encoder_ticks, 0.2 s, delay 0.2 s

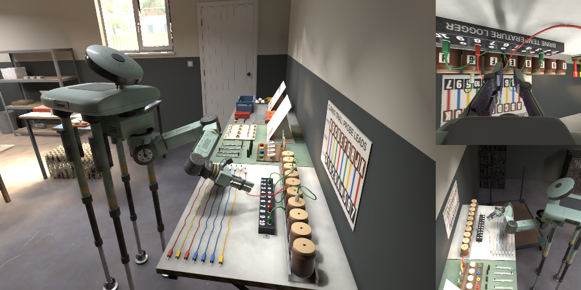R joints -56 104 90 130 -44 -105 70, 751 72 939, 68 55 -48, -63 77 0, 20. Torso joints 601. Base. Camera 1137 -781 1501, -49 79 -38, 86 51 -3
1413,3228,3069,3532,1549,849,2850,20,601,0,0,2048

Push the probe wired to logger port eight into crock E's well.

1311,3266,2985,3475,1327,854,2853,20,602,0,0,2048
